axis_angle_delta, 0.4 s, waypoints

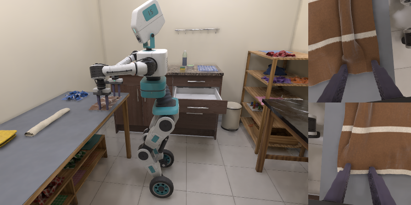R 431 -226 795, 1 0 -100, 100 -6 1, 37. L 439 103 795, 2 0 -100, -100 6 -2, 51. Base. Camera -133 1427 1351, 11 -93 -35, -99 -11 -2

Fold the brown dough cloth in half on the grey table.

right position: -0.5 0.0 0.2; rotation: -0.11 0.98 0.14 0.7; gripper: 3.8
left position: -0.6 0.1 0.3; rotation: 0.19 0.97 0.16 0.8; gripper: 5.1
base: 0.0 0.0 0.0
